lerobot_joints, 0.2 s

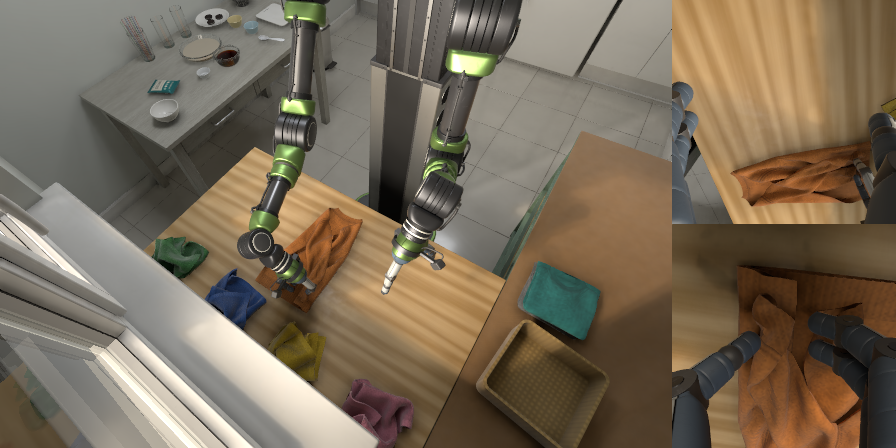R joints -18 31 54 45 -82 90, 600 42 852, -1 8 -100, 22 -97 -8, 36, tips 0 -27 146, 12 26 146, -12 26 146. L joints 16 -1 132 16 -94 154, 460 306 1041, 3 8 -100, 96 -27 0, 126, tips 0 76 145, 12 -74 147, -12 -74 146. Torso joints 698. Base. Camera 820 407 1833, -40 -35 -85, -57 82 -7
{"right_j1.pos": -18.1, "right_j2.pos": 30.8, "right_j3.pos": 54.3, "right_j4.pos": 44.9, "right_j5.pos": -82.2, "right_j6.pos": 90.0, "right_grip.pos": 28, "right_thumb_x.pos": 0.0, "right_thumb_y.pos": -26.7, "right_thumb_z.pos": 145.7, "right_index_x.pos": 11.5, "right_index_y.pos": 26.1, "right_index_z.pos": 146.3, "right_middle_x.pos": -11.5, "right_middle_y.pos": 26.1, "right_middle_z.pos": 146.5, "left_j1.pos": 15.7, "left_j2.pos": -0.6, "left_j3.pos": 132.4, "left_j4.pos": 16.3, "left_j5.pos": -93.9, "left_j6.pos": 153.6, "left_grip.pos": 100, "left_thumb_x.pos": 0.0, "left_thumb_y.pos": 75.5, "left_thumb_z.pos": 145.4, "left_index_x.pos": 11.5, "left_index_y.pos": -74.2, "left_index_z.pos": 146.5, "left_middle_x.pos": -11.5, "left_middle_y.pos": -74.2, "left_middle_z.pos": 146.4, "t1.pos": 697.9, "forward.pos": 0.0, "left.pos": 0.0, "turn_left.pos": 0.0}

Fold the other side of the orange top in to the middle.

{"right_j1.pos": -18.6, "right_j2.pos": 29.1, "right_j3.pos": 62.2, "right_j4.pos": 43.2, "right_j5.pos": -84.8, "right_j6.pos": 96.1, "right_grip.pos": 29, "right_thumb_x.pos": 0.0, "right_thumb_y.pos": -26.9, "right_thumb_z.pos": 145.7, "right_index_x.pos": 11.5, "right_index_y.pos": 26.4, "right_index_z.pos": 146.3, "right_middle_x.pos": -11.5, "right_middle_y.pos": 26.4, "right_middle_z.pos": 146.4, "left_j1.pos": 15.7, "left_j2.pos": -0.6, "left_j3.pos": 132.4, "left_j4.pos": 16.3, "left_j5.pos": -93.9, "left_j6.pos": 153.6, "left_grip.pos": 100, "left_thumb_x.pos": 0.0, "left_thumb_y.pos": 75.5, "left_thumb_z.pos": 145.4, "left_index_x.pos": 11.5, "left_index_y.pos": -74.1, "left_index_z.pos": 146.6, "left_middle_x.pos": -11.5, "left_middle_y.pos": -74.1, "left_middle_z.pos": 146.5, "t1.pos": 697.9, "forward.pos": 0.0, "left.pos": 0.0, "turn_left.pos": 0.0}
